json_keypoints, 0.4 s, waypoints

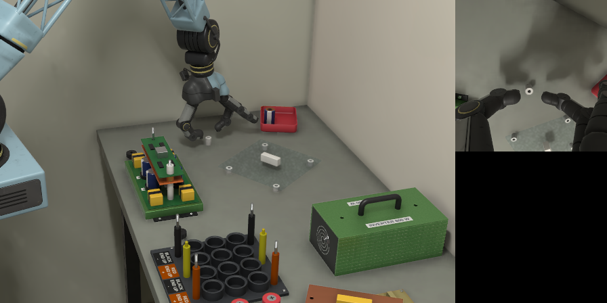R 709 201 32, 12 0 -99, 99 3 12, 36, tips 0 -31 158, 30 125 157, 0 29 160, -30 122 160. Base. Camera -179 -1329 922, 46 75 -47, 86 -52 2
{"arm": {"points": [694.1, 200.4, 151.4, 680.7, 199.9, 28.9, 736.5, 201.5, 35.7], "thumb": [0.0, -30.8, 157.7], "index": [30.3, 124.6, 156.8], "middle": [0.0, 28.6, 159.6], "ring": [-30.3, 121.9, 159.5]}, "base": [0.0, 0.0, 0.000]}

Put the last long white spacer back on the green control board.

{"arm": {"points": [693.2, 200.2, 129.5, 686.0, 199.8, 7.7, 729.3, 201.1, 13.0], "thumb": [0.0, -25.7, 157.7], "index": [30.3, 124.9, 156.6], "middle": [0.0, 21.1, 159.6], "ring": [-30.3, 125.3, 156.2]}, "base": [-0.1, 0.0, 0.000]}
